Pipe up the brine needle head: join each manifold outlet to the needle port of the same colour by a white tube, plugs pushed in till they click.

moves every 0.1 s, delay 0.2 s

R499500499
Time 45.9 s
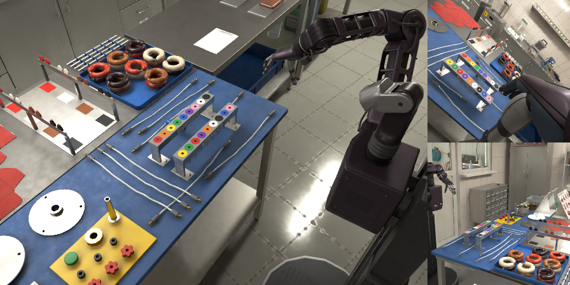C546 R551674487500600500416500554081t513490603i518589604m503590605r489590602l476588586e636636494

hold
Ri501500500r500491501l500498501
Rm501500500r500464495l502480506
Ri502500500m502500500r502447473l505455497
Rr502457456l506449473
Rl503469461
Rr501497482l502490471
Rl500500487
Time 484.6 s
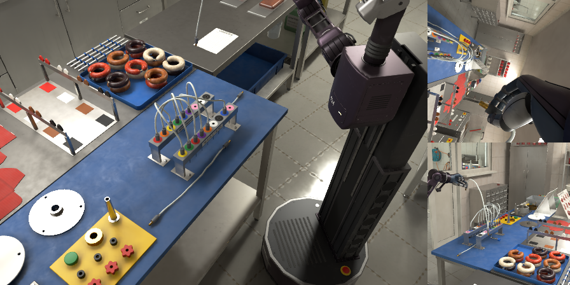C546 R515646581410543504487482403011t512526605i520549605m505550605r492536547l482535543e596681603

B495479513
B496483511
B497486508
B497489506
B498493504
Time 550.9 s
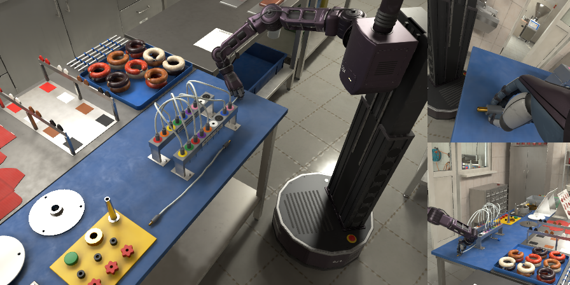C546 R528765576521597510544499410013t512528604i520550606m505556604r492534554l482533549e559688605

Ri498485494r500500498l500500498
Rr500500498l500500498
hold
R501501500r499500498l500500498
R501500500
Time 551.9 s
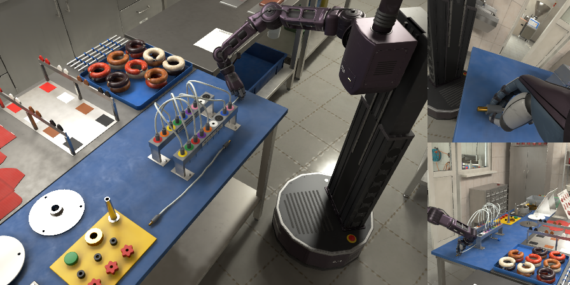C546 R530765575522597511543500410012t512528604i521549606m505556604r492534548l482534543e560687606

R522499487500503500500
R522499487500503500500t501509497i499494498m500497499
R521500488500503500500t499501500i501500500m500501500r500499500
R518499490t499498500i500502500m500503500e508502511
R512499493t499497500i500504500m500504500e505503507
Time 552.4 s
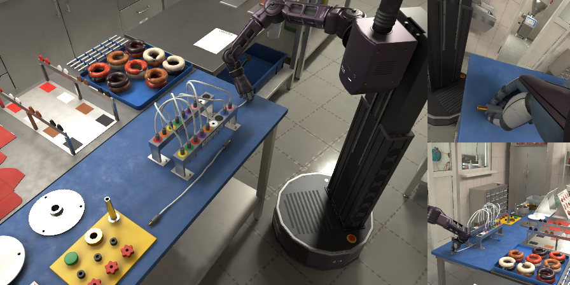C546 R540765570522597510539501408013t513527605i520550606m505556605r492535547l482535542e563684612

R507500496t500493499i500510499m500508500r500500502l500499501
Ri500509499m500505500r500501504l500499503
Rt501495500i499505500m500500501r500500504l500498505
Rm500496500l500499503
R501496499500496500500r500500502
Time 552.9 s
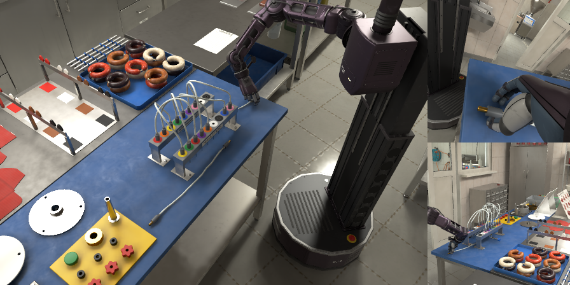C546 R544765568522597510538500408029t512520604i521560605m505563605r492534550l482534544e565684615

R501492499500488500500m500498500l500500501
R500488499500482500500r500500502
R501487498500481500500l500500501
R501490498500486500500r500499503l501500503
R501494499500492500500
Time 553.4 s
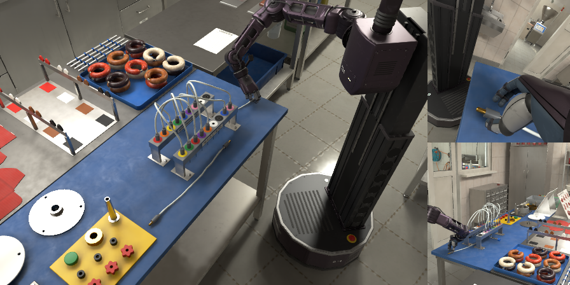C546 R544762568521597513552500415029t513518604i520560606m505559605r492534553l482533547e564683613

hold
hold
R501500499
hold
hold
R502500499
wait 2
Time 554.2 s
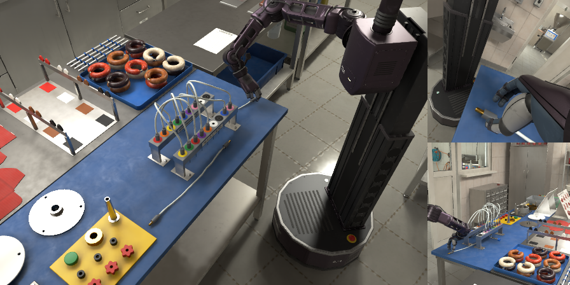C546 R544760568519597515560500420029t513518604i520560606m505559605r492533556l482533550e562682611

hold
R500502501500499500500
R499505502500498500500
R499509502
R499512500
R500512499
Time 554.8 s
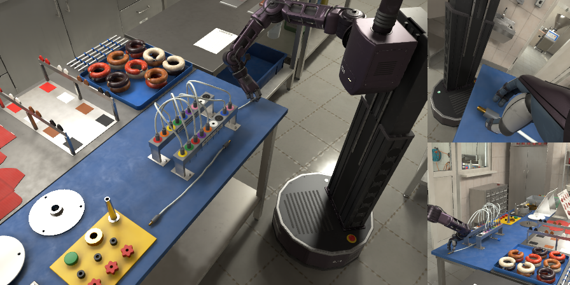C546 R544762568519597515562500421029t513518604i520560606m505559605r492533556l482533550e562682611

R501509499
R501504500500499501500
Rm500501501
hold
Rt500505500i500494500m500497501
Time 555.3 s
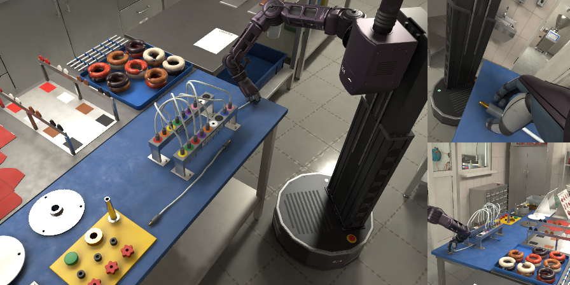C546 R543765568519597515562500422028t513518604i520560606m505559604r492533556l482533550e562685609

hold
Rt500505500i500494500m500496501
Rt500504500i500494500m500496501
Rt500504500i500494500m500496501
Rt500504500i500493499m499496500
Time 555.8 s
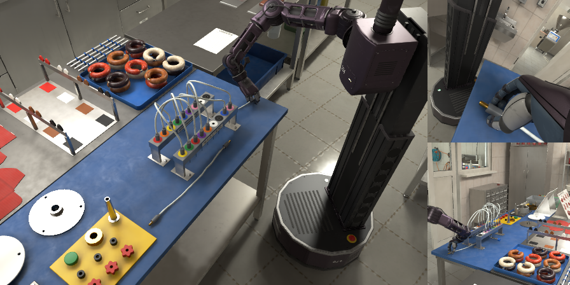C546 R543765568518597514563500422019t513524604i520553606m506556605r492533556l482533550e562685609

Rt500499500i500498499m499495500
Rm500495500
hold
Rt500501500m500499501
Rt501512497i499496499m499499499r499501499l500500499
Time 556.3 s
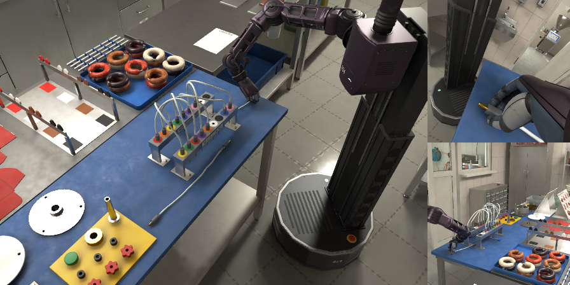C546 R543765568518597514563500422014t512523605i520550605m505550604r492533556l482533550e562685609

Rt502521493i498491497m499494497r500500498l500500498
Rt503527489i498488495m499490495r500500497
Rt503524490i498487495l500500498
Rr500500498l500500498
Rr500500498
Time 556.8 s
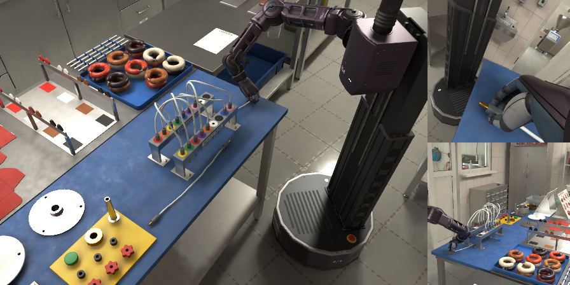C546 R543765568518597515563500422010t512527604i520549605m505550604r492533553l482533548e562685609

Rr500500498l501500498
hold
R501500500r500500498l500500498
R501498500
R501493501499501501500
R501485502497503502500t502519493i497488495m500491496r500501498l500501498
R502475505495505504500t501516495i498490496m500493497
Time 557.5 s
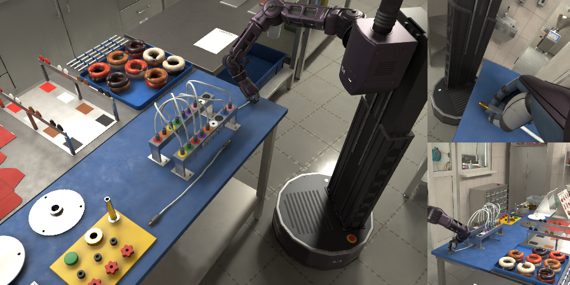C546 R543765569518597515562500422010t513527604i520549605m505550604r492533550l482533545e562685609

R503467508492508506500
R504460511489510509500r499501499l500501499
R505455514486513512500t503517494
R505453515485512515500t503518493
R504450515484511517500t503521492i497489496m499491496r500501500
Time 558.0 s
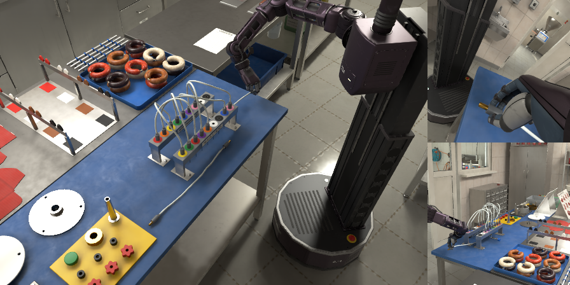C546 R544753571512599503555497416011t512526604i520548605m505550604r492534548l482535543e570679621

R503451513486507519500t504523491i497488495m499490496
R502451511487504520500t504524491i497487495
R501450509488499522500m500490495
R499450507489495522500r500501499
R498451506489492523500
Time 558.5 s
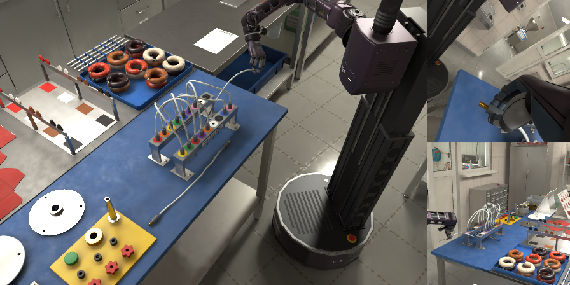C546 R544730578482596480544489411010t512526604i519549605m504550604r492535547l482535542e594675639

R498451505489491523500
R497451505488491523500
R495450506488491522500
R492453508488495518500
R488456510490500514500
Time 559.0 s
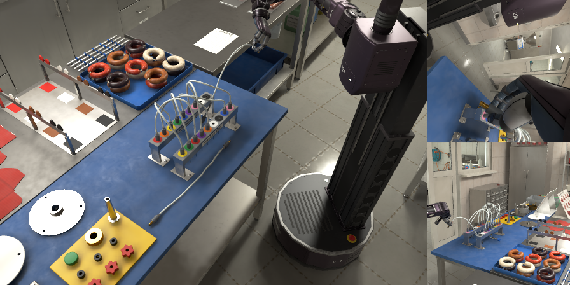C546 R542706580452577459557492418010t513527604i519549605m505550604r492536547l482535542e607675644

R483459512492508508500t502523490i499486494
R478462514495514503500
R473466515497520499500
R468470515498524496500
R463475510499523496500
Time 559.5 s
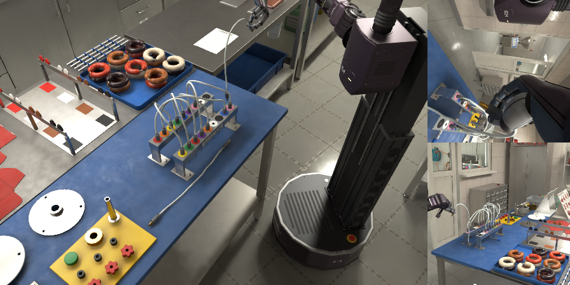C546 R535684586436559451555492417010t512526604i521548605m505550604r492536547l482535542e609674644

R459479502499519499500e480485492
R456485492500513503500
R456490484501507506500
R459495479502502508500
R464498478502498510500
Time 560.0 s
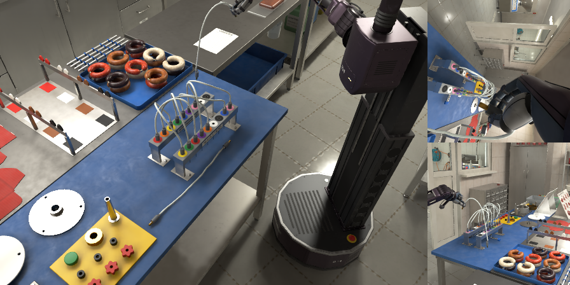C546 R517673590425561472526488404010t512526604i521548605m505550604r492536547l482535542e601669641

R473500481502497509500
R482501485501497507500t504523491i496488495
R491500490501498504500t504520493i496489496m500491496
R497500495t504516495i497491497m500493497
hold
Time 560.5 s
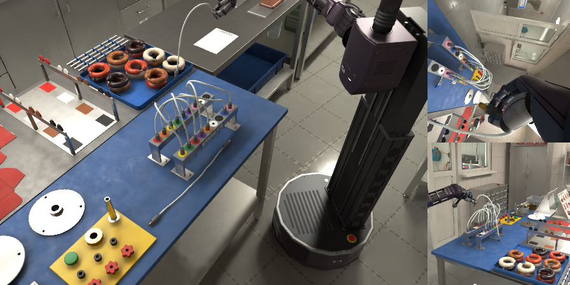C546 R501671582419552473528494404010t512526604i521548605m505550604r492536547l482535542e589665635

Ri499490496
Rt502517495
hold
hold
hold
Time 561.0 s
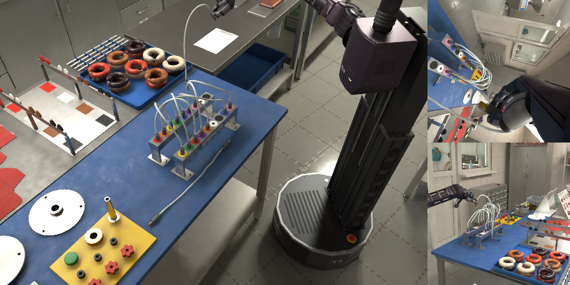C546 R500671581418550472529495404011t513525605i520548605m506550604r492536547l482535542e588665634

hold
hold
hold
hold
hold
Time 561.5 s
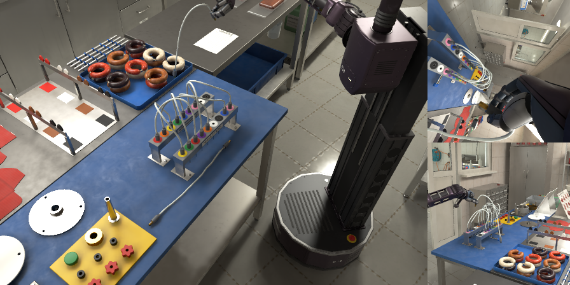C546 R500671581418551472529495404011t513526605i520548605m506550604r492536547l482535542e588665635

hold
hold
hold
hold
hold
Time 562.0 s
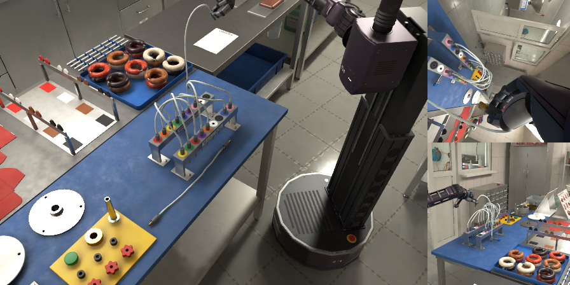C546 R500671581418551472529495404011t513526605i520548605m506550604r492536547l482535542e588665635

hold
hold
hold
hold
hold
